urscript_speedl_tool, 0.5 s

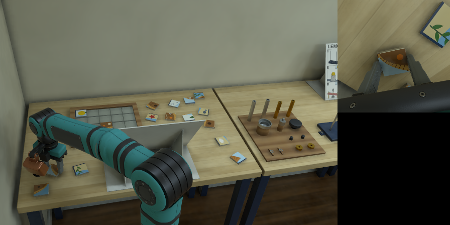R -370 988 899, 0 100 0, 95 0 -31, 50. Base. Camera 1010, 4 61 79, 100 -7 0

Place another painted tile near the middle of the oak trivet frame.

speedl(in_tool([0.107, 0.023, -0.073, 0.01, -0.01, 0.79]), a=5)
rq_move(162)
set_base([0.000, 0.000, 0.000])
